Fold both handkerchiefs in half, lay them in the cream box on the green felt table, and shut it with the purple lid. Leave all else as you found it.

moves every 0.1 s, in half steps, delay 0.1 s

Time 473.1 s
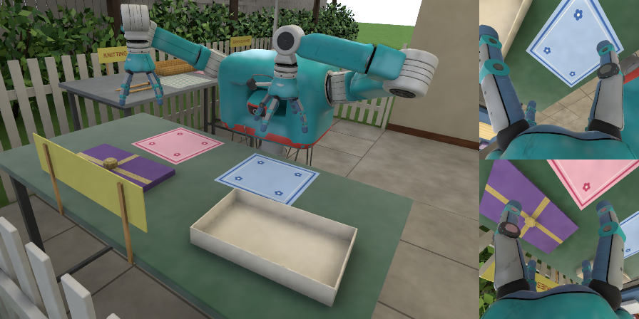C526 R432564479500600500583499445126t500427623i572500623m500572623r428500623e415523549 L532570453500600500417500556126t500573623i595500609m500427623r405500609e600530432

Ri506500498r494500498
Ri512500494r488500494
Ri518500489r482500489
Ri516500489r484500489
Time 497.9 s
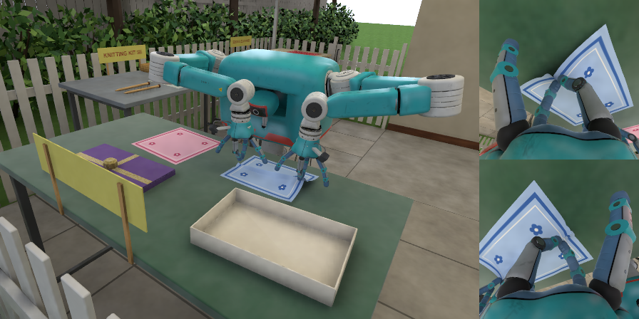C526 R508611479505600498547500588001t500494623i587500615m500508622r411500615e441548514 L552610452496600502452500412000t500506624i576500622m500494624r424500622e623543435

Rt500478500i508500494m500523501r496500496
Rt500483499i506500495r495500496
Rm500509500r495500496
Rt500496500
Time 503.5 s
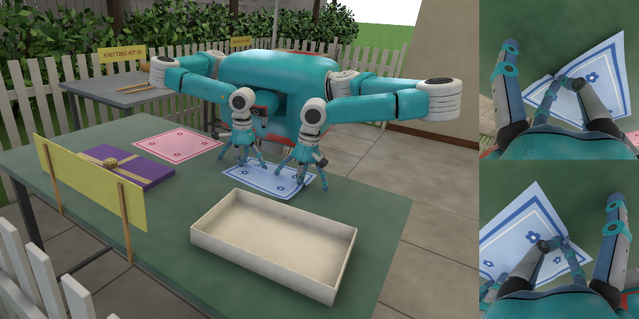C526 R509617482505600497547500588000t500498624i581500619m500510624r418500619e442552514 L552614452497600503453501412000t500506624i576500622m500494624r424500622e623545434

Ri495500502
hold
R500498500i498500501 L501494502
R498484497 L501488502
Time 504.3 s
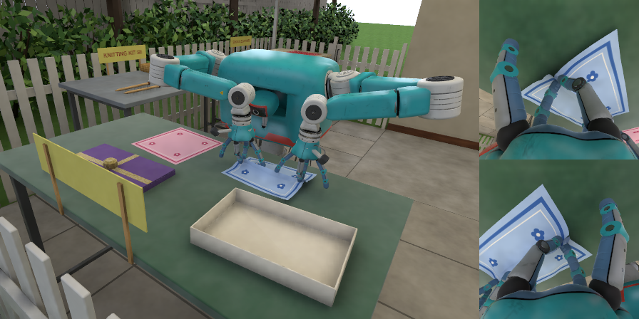C526 R508612480505600498547500588000t500498624i576500622m500510624r421500621e441549514 L552611452497600503453501412000t500506624i576500622m500494624r424500622e623543435

L500494500
hold
R501496502
hold
hold
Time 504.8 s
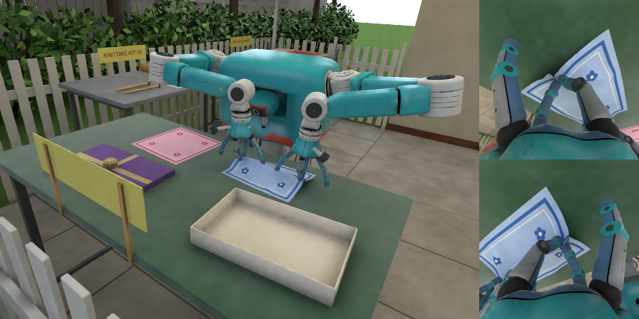C526 R508611480505600498547500588000t500498624i576500622m500510624r421500621e441549514 L552610452497600503453501412000t500506624i576500622m500494624r424500622e623543435

hold
hold
hold
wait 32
R503478505 L505476507
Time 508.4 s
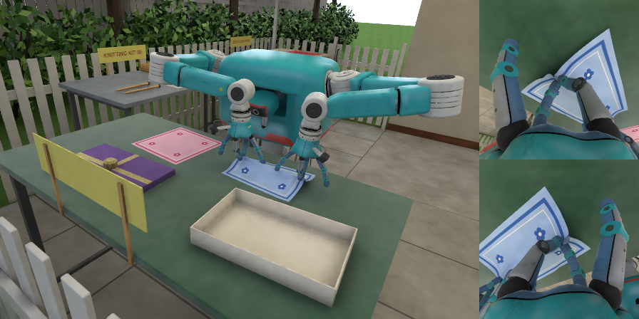C526 R508611480505600498547500588000t500498624i576500622m500510624r421500621e441549514 L552610452497600503453501412000t500506624i576500622m500494624r424500622e623543435

R507456510 L507454510
R510436515 L509436513
R511426516 L511426516
R511420516e507446507 L511420519
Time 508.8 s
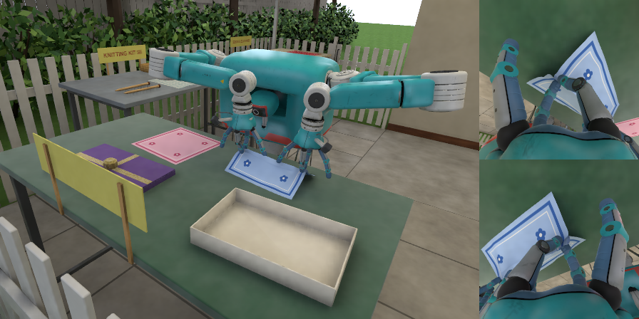C526 R510600482505600498547500588000t500498624i575500622m500510624r421500621e442542515 L554600454497600503453501412000t500506624i575500622m500494624r424500622e626537438

R511422516e507452507 L510422518
R507428510e507460507 L507430510
R500446500 L500446500
R490482485 L490482485
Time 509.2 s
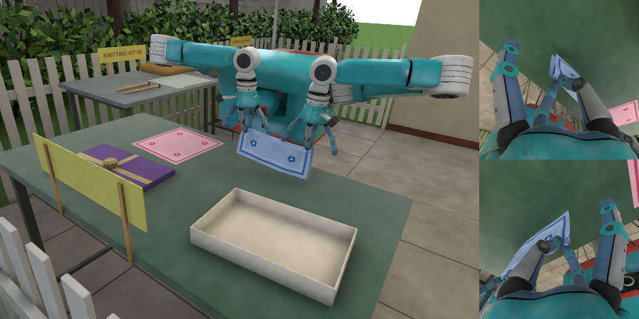C526 R511585484505600498547500588000t500498624i575500622m500510624r421500621e443533516 L555585457497600503453501412000t500506624i575500622m500494624r424500622e628531440

R481518472 L481518472
R476536466 L476536463
R475538464 L476540463e481514487
R475540464 L476540466
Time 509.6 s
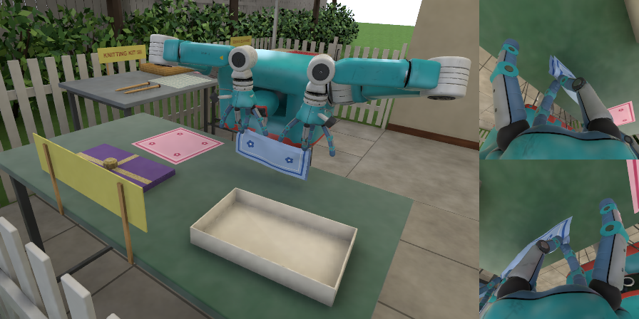C526 R507589478505600498547499588000t500498624i575500622m500510624r421500621e442538516 L551589450497600503453502412000t500506624i575500622m500494624r424500622e624534437

R475540464 L475540464
R476542463 L475542461
R476542463 L476542463
R476540466 L478540464
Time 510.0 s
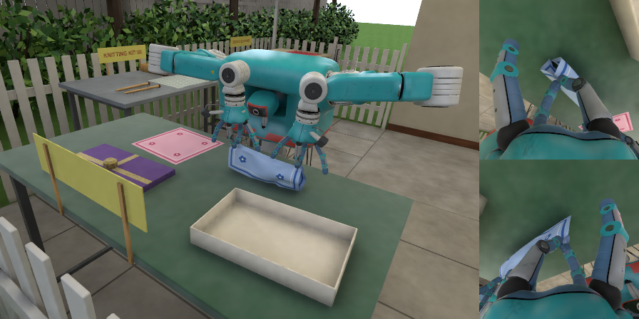C526 R502599469505600498547500588000t500498624i575500622m500510624r421500621e441544515 L546598442497600503453502412000t500506624i575500622m500494624r424500622e618539434

R476540466 L478542464497500500500
R475540464 L475542464
R475542464 L475540464
R477538467e508522494 L479538466
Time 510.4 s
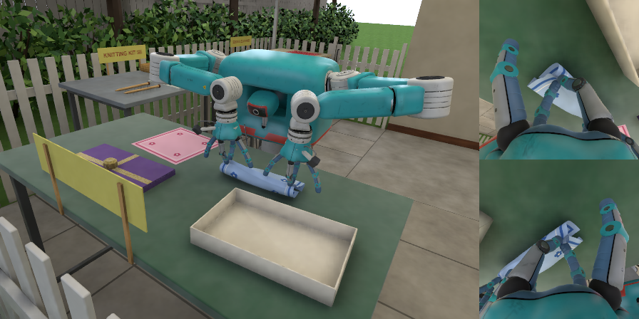C526 R496608461505600498547500588000t500498624i575500622m500510624r421500621e442551513 L540608433497600503453501412000t500506624i575500622m500494624r424500622e613545431

R481532469e513516491 L481534469
R484524474 L484526477
R489518484500500500500 L489516484
R493508493 L494506492
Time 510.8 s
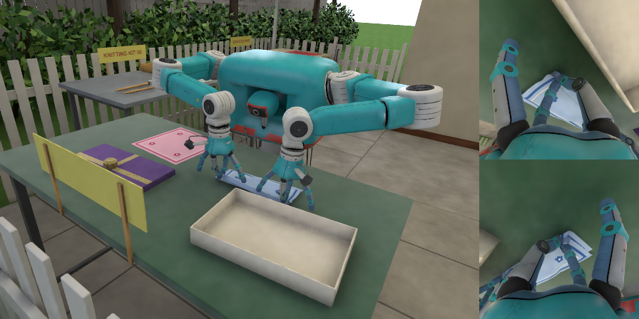C526 R492615454505600498547500588000t500498624i575500622m500510624r421500621e444554512 L536615427497600503453501412000t500506624i575500622m500494624r424500622e609549429

hold
R501496502
hold
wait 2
R501496502 L501496502
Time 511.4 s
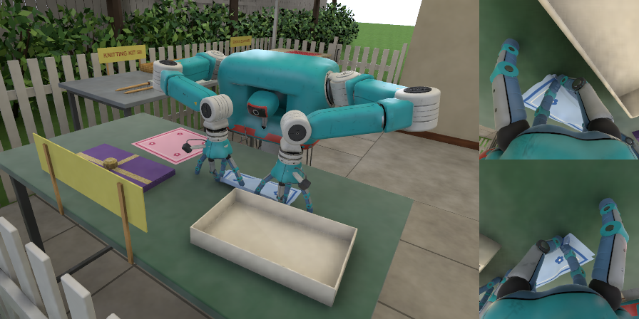C526 R491616454505600498547500588000t500498624i575500622m500510624r421500621e444554512 L536616426497600502453501412000t500506624i575500622m500494624r424500622e608549429

hold
R503496500
hold
R501496502
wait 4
Rt500515490i501500500m500479487r499500499 Lt500484490i501500500m500521486r499500500
Rt500505495i508500496m500488492r494500496 Lt500493494i508500496m500510492r492500496
Rt500489499i512500494m500501497r490500493 Lt500506498i514500492m500495498r486500492
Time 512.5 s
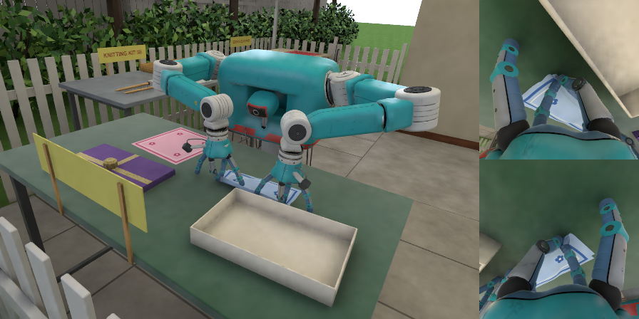C526 R491616454505600498547500588000t500498624i576500622m500510624r421500620e444554512 L536616426497600502453501412000t500506624i576500622m500494624r424500622e608549429

Rt500484499i514500491m500508499r488500492 Lt500512499i519500487m500487499r481500487
Rt500483500i511500492m500511501r489500492 Lt500514500i513500490m500486500r487500490
Rt500491500m500509502r492500494 Lt500509501i508500493m500489501r492500493
Ri505500496m500504501r495500496 Lt500503500m500495501
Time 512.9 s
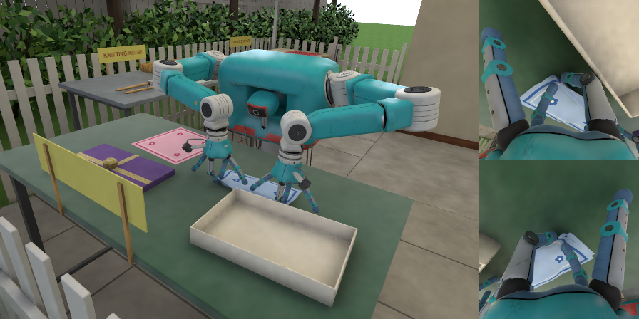C526 R491616454505600498547500588021t500482623i589500615m500517623r408500612e444554512 L536616426497600502453501412021t500518623i594500611m500484622r406500611e608549429

hold
Li501500500
Ri503500497r499500499
Rt500501500i503500497
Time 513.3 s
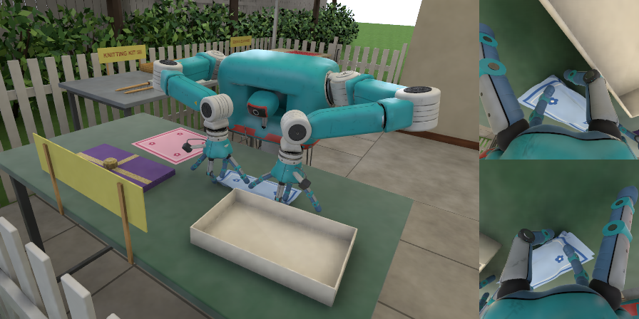C526 R491616454505600498547500588024t500481623i593500612m500519623r404500609e444554512 L536616426497600502453501412025t500519623i597500608m500481623r404500608e608549429

Ri503500497 Lm500501500
Ri504500496 Lt500500501
R501490502 L501490502
R501474502 L500474500
R501458502 L499458498
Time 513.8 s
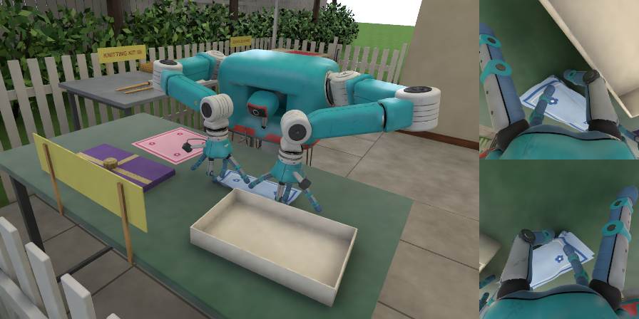C526 R491615454505600498547500588024t500482623i592500612m500519623r404500608e444553512 L536615426497600502453501412024t500519624i596500609m500481623r404500608e609548430

R501452502 L499450498
R501450502 L499450498
R500454503 L499454498t500500499
R500464503 L499464498
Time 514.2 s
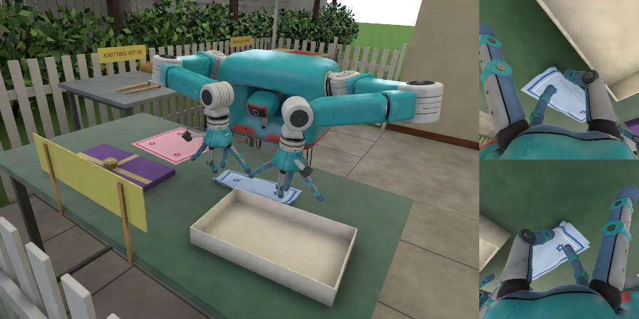C526 R491605454505600498547500588023t500482623i592500612m500519623r404500608e444548513 L535605426497600502453501412024t500519624i596500609m500482623r404500608e609544430

R501480502
L501494502
hold
hold
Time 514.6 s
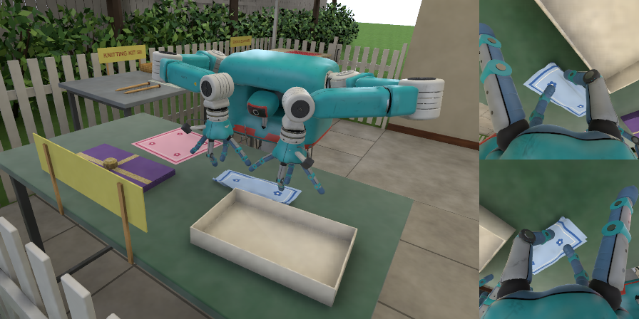C526 R491602454505600498547500588023t500482623i592500612m500519623r404500608e444547513 L535602426497600502453501412024t500519623i596500609m500482623r404500608e609543430

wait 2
R501498502
hold
B500500493
B500500480
L498496501 B500500467
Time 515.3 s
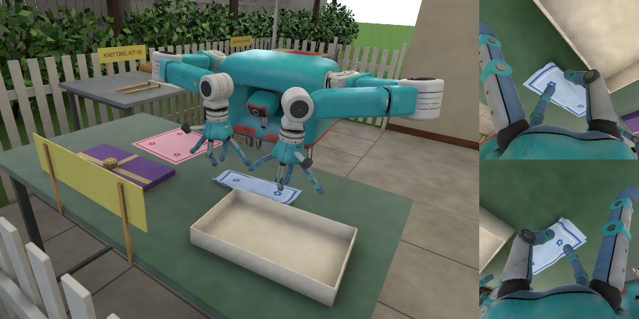C526 R489602455505600498549500587023t500482623i592500612m500519623r404500608e444547515 L532602425497600503451501413024t500519623i596500609m500482623r404500608e606543429

B500499466
R498498501 L498498501 B500497479
hold
R504496502 L505496503
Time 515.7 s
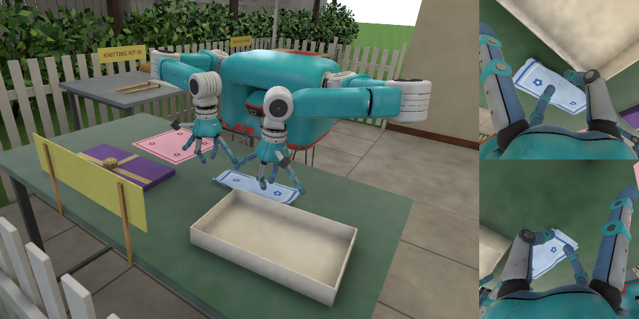C526 R483602458505600498555499584023t500482623i592500612m500519623r404500608e441547521 L524602426498600503445501416024t500519623i596500609m500482623r404500608e598544424

Le504490502
hold
L500498500
hold
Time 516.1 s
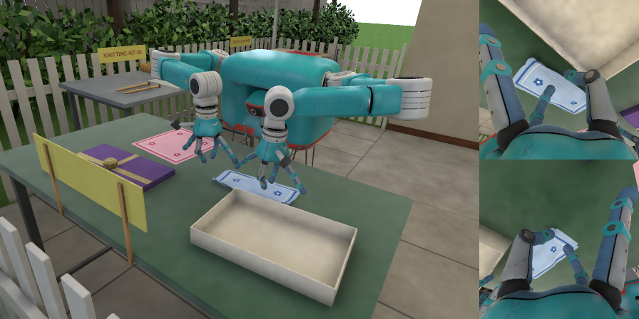C526 R483602458504600498555500584023t500482623i592500612m500519623r404500608e442547521 L524602426497600503445501416024t500519623i596500609m500482623r404500608e598542424

hold
R490498519t500495500m500505500 L490496519t500505500m500494500 B500500500
R477498541t500486500m500514500 L477498541t500514500m500486500
R460496562t500483500m500517500 L460496562t500517500m500483500
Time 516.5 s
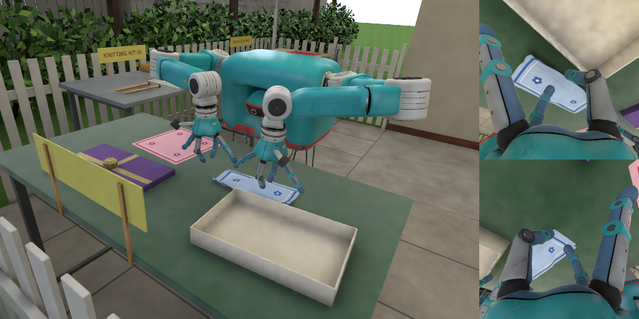C526 R481602462504600497555500584033t500476623i592500612m500523623r404500608e437547524 L522602430497600503445501416034t500524623i596500609m500477623r404500608e595542424

R452496577t500487500 L452496577
R446498585m500508500 L447496583t500506500m500492500
R445498587e434492574 L447498586
R444498589 L445498587
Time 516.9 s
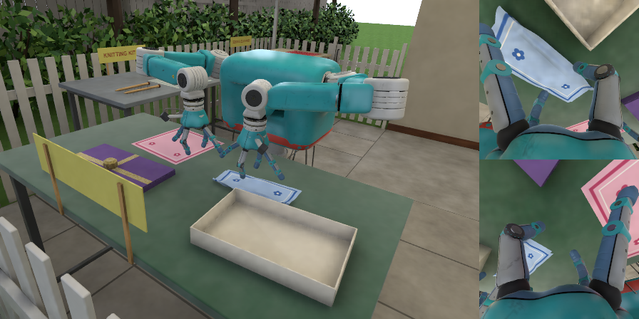C526 R469602479504600497555500584059t500464623i592500612m500536623r404500608e422547538 L510602447498600502445501416059t500536623i596500609m500464623r404500608e580543424

R445498587 L445496587
R445498587 L445496587501500502500e416492524
R445498587 L445498587
R447498589 L445498587
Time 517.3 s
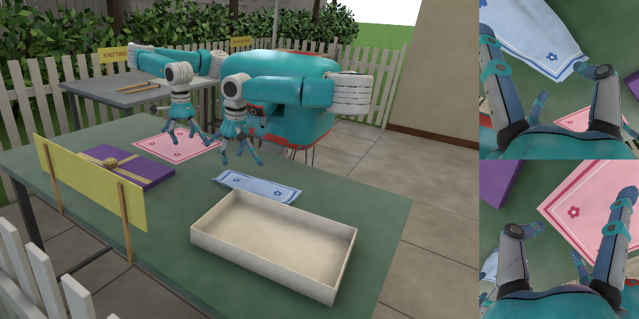C526 R456602498504600497555500584060t500463623i592500612m500537623r404500608e410546558 L498602466497600502445501416060t500536623i596500609m500463623r404500608e562542429

R447498589 L447498586
R445496587 L445496587
R447496586e488484607 L445496587
R447498586 L445496587
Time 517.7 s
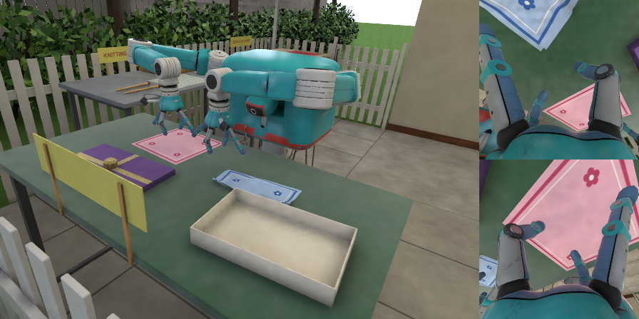C526 R444602517504600497555500584060t500463623i592500612m500537623r404500608e404544581 L485602485497600502445501416060t500536623i596500609m500463623r404500608e543542439

R445498587 L447498586
R447500586 L447500583
R452504580 L451504578
R464522559 L464520559
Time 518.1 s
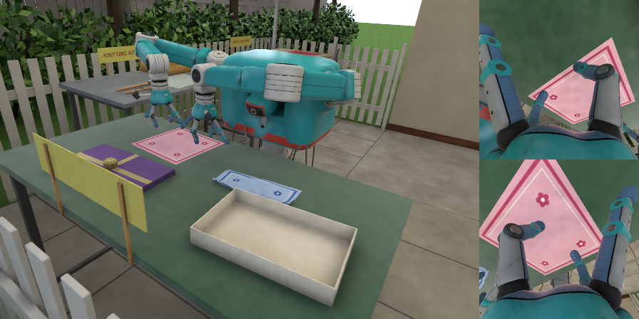C526 R431603535504600497555500584060t500463623i592500612m500537623r404500608e407541606 L473602503498600503445501416060t500536623i596500609m500463623r404500608e528543453

R477538538 L478538539
R490540516 L490542516
R497534505 L497534505
R501520502 L501520502
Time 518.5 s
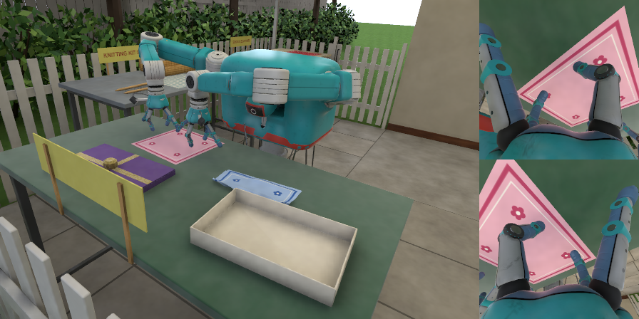C526 R428611540504600497554500584060t500463623i592500612m500537623r404500608e408543611 L470611508497600503446501416060t500536623i596500609m500463623r404500608e524547458

R500508500500500500500 L501508502
hold
hold
hold
R500510500 L501512502
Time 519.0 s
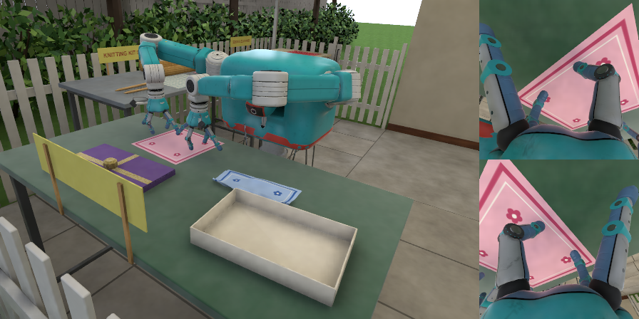C526 R428613540504600497554500584060t500463623i592500612m500537623r404500608e407543611 L470612508497600503445501416060t500536623i596500609m500463623r404500608e524548458

R500522500 L503524503498500501500
R498522501 L503524503
R500516500 L501516502
R503508500 L501508502
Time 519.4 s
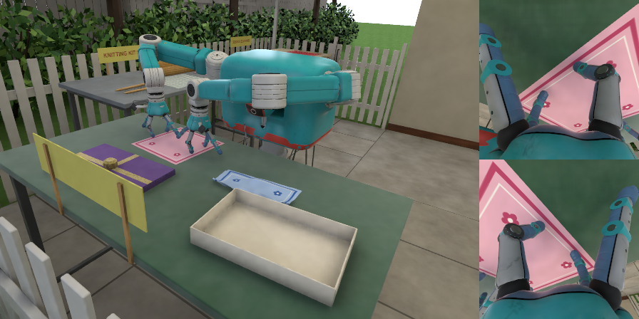C526 R427617540504600497554500584060t500463623i592500612m500537623r404500608e407546610 L470617508497600502445500416060t500536623i596500609m500463623r404500608e523551458

R501502502
hold
hold
hold
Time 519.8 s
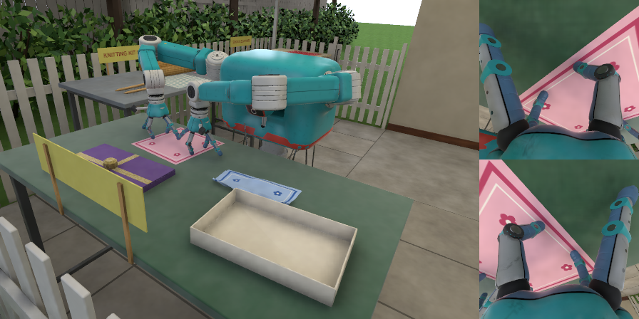C526 R427618540504600497554500584060t500463623i592500612m500537623r404500608e407546610 L470617508497600502445500416060t500537623i596500609m500464623r404500608e523551458

L500500500
hold
hold
Rt500505500m500495500 Lt500495500m500504500
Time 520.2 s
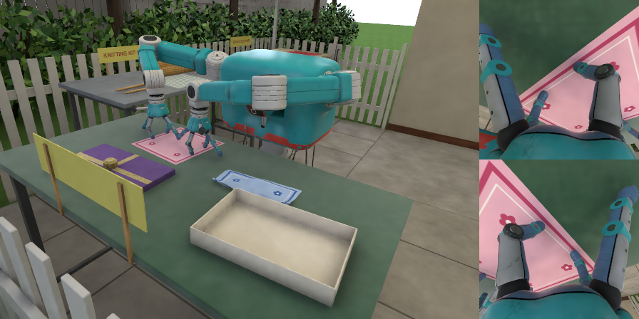C526 R427618540504600497554500584060t500463623i592500612m500537623r404500608e407546610 L470617508497600502445500416060t500537623i596500609m500464623r404500608e523551458

hold
hold
Rt500505500m500495500 Lt500495500m500505500
Rt500505500m500495500 Lt500495500
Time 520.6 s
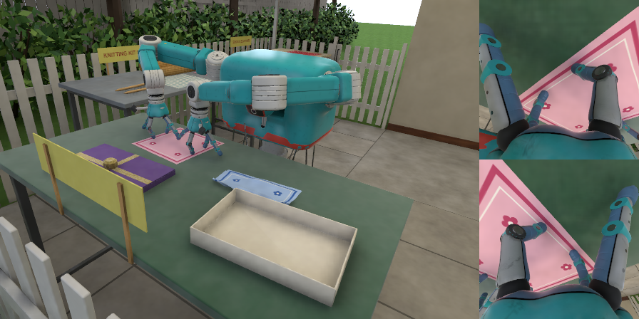C526 R428618540504600497554500584053t500467623i592500612m500534623r404500608e407546610 L470617508497600502445500416054t500532623i596500609m500465623r404500608e523551458

Rt500505500m500495500 Lt500495500m500500501
Rt500505500m500495500 Lt500495500m500499500
Rt500505500m500495500 Lt500495500
Rt500505500m500495500 Lt500495500
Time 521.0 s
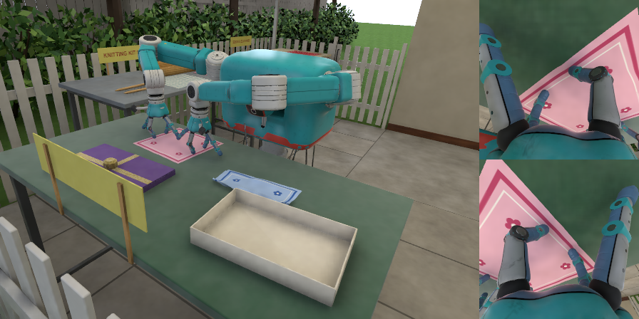C526 R427618540504600497554500584045t500472623i592500612m500530623r404500608e407546610 L470617508497600502445500416048t500527623i596500609m500466623r404500608e523551458

Rt500506500m500495500 Lt500495500
Rt500506500m500495500 Lt500495500
Rt500506500m500495500 Lt500495500
Rt500506500m500495500 Lt500494500
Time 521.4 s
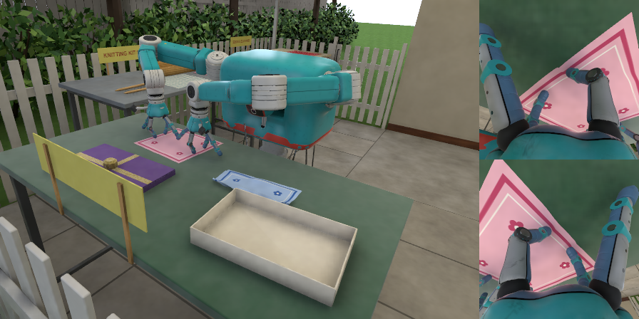C526 R427618540504600497554501584035t500476624i592500612m500525623r404500608e407546610 L470617508496600502446500416044t500522623i596500609m500465623r404500608e523551458

Rt500507499m500495500
Rt500502499m500494500 Lt500494499
Rm500494500 Lt500494499
Rm500494500 Lt500494499
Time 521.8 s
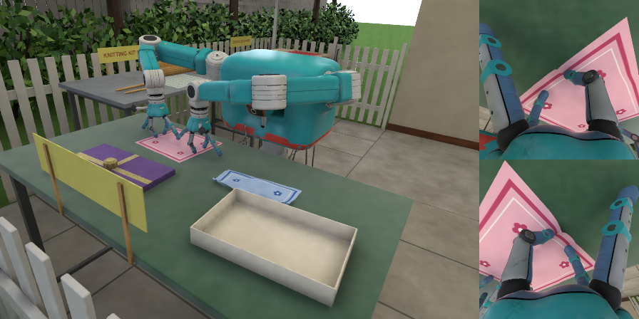C526 R428618540504600497554500584026t500481623i592500612m500520623r404500608e407546610 L470617508496600502446499416038t500517623i596500609m500465623r404500608e523551458

Rm500494500 Lt500495500
Rt500504499m500495498 Lt500496500
Rt500509497i502500499m500488494r504500503 Lt500496500
Rt500514494i499500501m500482490r505500504 Lt500495500
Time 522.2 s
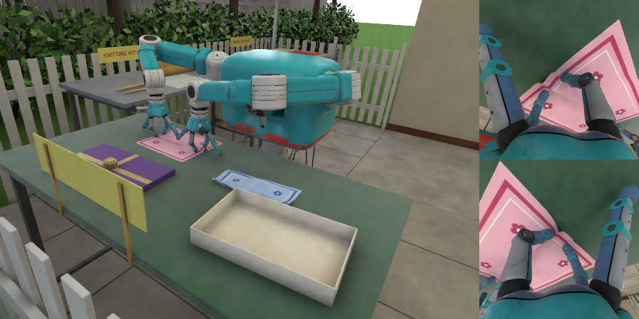C526 R428618540504600497554500584019t500482623i592500612m500515623r404500608e407546610 L470617508496600502446500416033t500511623i596500609m500466623r404500608e523551458

Rt500512494i496500503m500484491r505500504
Rt500508496i494500504r505500504 Lt500495500
Rt500496505i505500496m500507507r496500497 Lt500495500
Lt500495500
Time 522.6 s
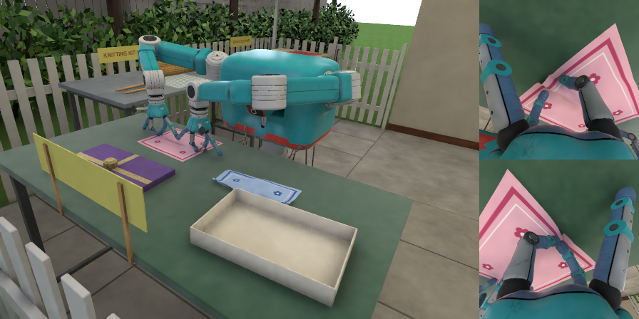C526 R427618540504600497554500584000t500492618i588500615m500502616r410500613e407546610 L470617508496600502446500416028t500506623i596500609m500465623r404500608e523551458

Rt500498504m500505506 Lt500495500
Rt500503502m500499502 Lt500495500
Rt500505501m500497501 Lt500496497m500507499r500500501
R501498502t500505500m500496500 L501498502500500500500t500491494i497500502m500515496r502500502
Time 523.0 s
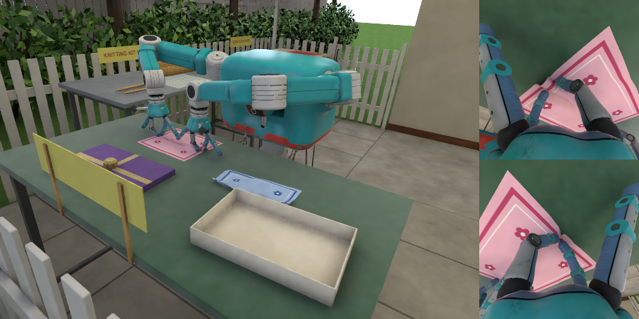C526 R427618540504600497554500584002t500492623i595500610m500507623r404500609e407546610 L470617508496600502446500416022t500501624i596500609m500465623r404500608e523551458

Rt500506500m500494502 Lt500488491i494500505m500522493r505500504
Rt500505500m500494502 Lr505500504
Rt500506499m500493500 Lt500493496i495500504m500511496r505500504
Rt500508495i501500499m500488495r501500500 Lt500494497i495500504r505500504
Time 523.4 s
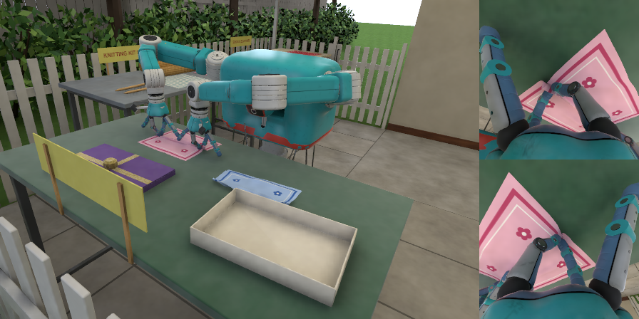C526 R427617540504600497554500584000t500494625i595500610m500504626r404500609e407545610 L470617508496600502446499416000t500493617i591500613m500479619r408500612e523551458

Rt500514491i498500502m500480489r503500503 Li494500504m500510497r505500504
Rt500518488i495500504m500473484r505500504 Lt500494496i494500504m500511496r506500504
Ri493500505r505500504 Lm500512496r506500504
R500508500i494500505r506500505 Li495500503r506500503
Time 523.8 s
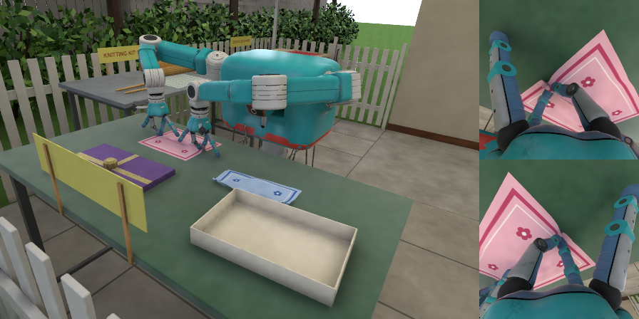C526 R427617540504600497554500584000t500495624i592500612m500503626r407500612e407545610 L470617508496600502446500416000t500492619i585500617m500479620r414500616e523551458

R500510500i494500504r505500503 L499500498m500512495r506500503
R500512500i494500504m500474484r503500502 L497502500502502499500r506500503
Li498500501r505500503
Ri495500503r505500503 Li498500501r504500502
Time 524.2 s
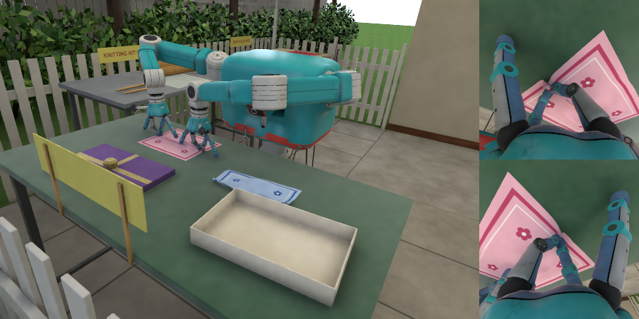C526 R428617540504600497554500584000t500495625i585500617m500502626r415500617e407546610 L470618508497600503445500417000t500492619i581500620m500479621r421500620e523551458

Ri496500502r504500502 Lr503500502
Ri496500502
Rr503500501 Li498500501
Ri497500501r504500502
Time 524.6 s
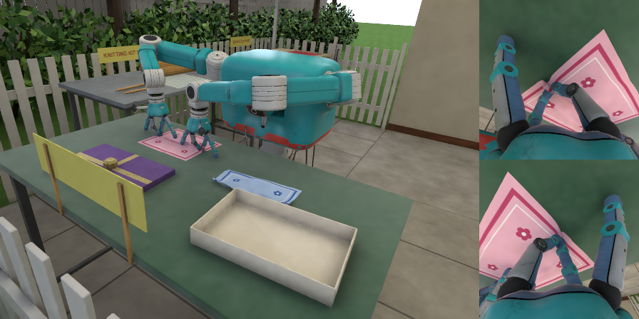C526 R428617540504600497554500584000t500495625i580500620m500502626r419500619e407546610 L470618508497600503445500417000t500492619i581500620m500479621r424500622e523551458

Ri497500501r504500502
Ri497500501r504500502 Li498500501
Ri498500501 L497500500
L497502500
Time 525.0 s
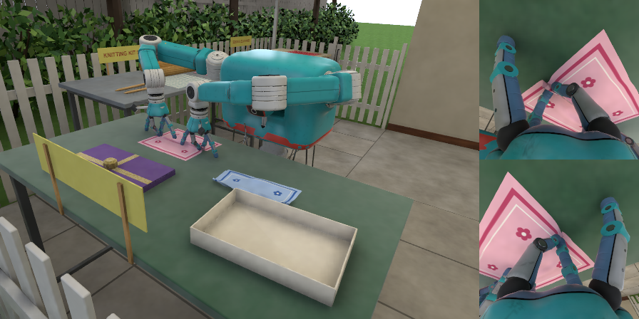C526 R428617540504600497554500584000t500495625i576500621m500502626r423500621e407546610 L470618508497600503445500417000t500492619i580500620m500479621r424500622e523551458

hold
L499500498
hold
hold
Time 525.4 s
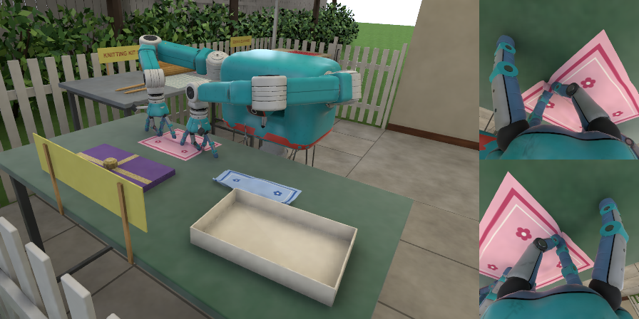C526 R428617540504600497554500584000t500495625i576500622m500502626r424500622e407546610 L469618508497600502445500417000t500492619i580500620m500479621r424500622e523551458

hold
hold
hold
R502502499 L495490497
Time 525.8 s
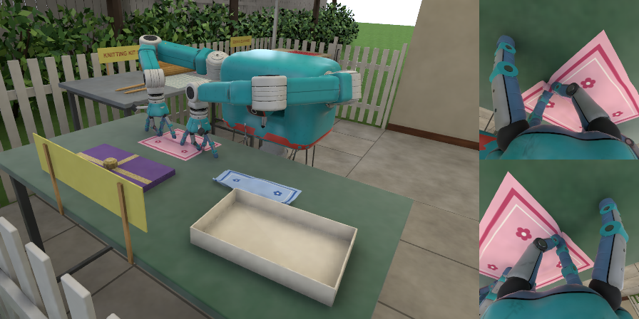C526 R428617540504600497554500584000t500495625i576500622m500502626r424500622e407546610 L469618508497600502445500416000t500492619i580500620m500479621r424500622e523551458

R503494500 L492480494
R503484500 L492474491i498500501
R504474502 L494472490
R503474500 L494474492
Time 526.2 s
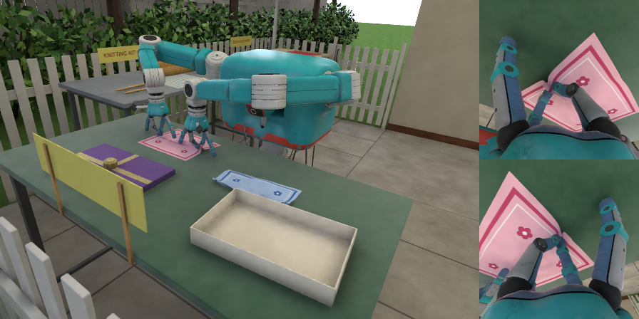C526 R428615540504600497554500584000t500495625i576500622m500502626r424500622e407544610 L468614506497600503445500417000t500492619i578500621m500479621r424500622e524549458

R503478500 L493478495i499500500
R503486500 L497488497
Rt500503498i503500499m500499499r497500499 L499494498i499500500
Ri510500494m500501497r490500494 L500496500i498500501
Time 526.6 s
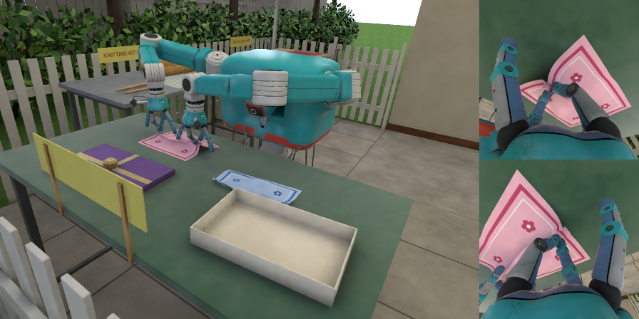C526 R428612540504600497554500584000t500495625i576500622m500502626r424500622e407543610 L467611505497600503445501417000t500492619i577500621m500479621r424500622e524548458

Ri514500492r486500492
Ri514500491m500497496r487500491
Rt500504498m500495496r491500494
Rm500494496r495500496
